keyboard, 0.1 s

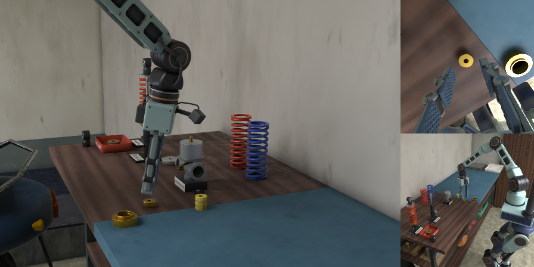R -107 380 1125, -16 99 1, -4 0 -100, 44. Base. Camera 441, 0 24 97, 100 -1 0

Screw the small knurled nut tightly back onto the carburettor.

> f3 q2 l3
